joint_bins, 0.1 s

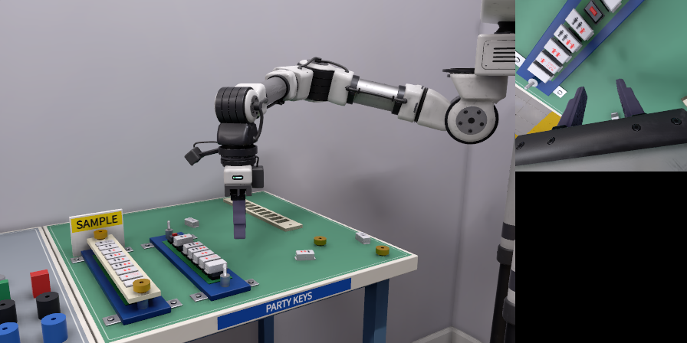R joints -3 103 -96 90 -76 83 66, 612 414 887, -2 1 -100, 42 -91 -2, 46. Torso joints 581. Base. Camera 239 1177 1186, 39 -89 -22, -92 -40 -1

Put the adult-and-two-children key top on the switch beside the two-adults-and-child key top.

132 128 130 139 126 128 105 106 128 128 128 128
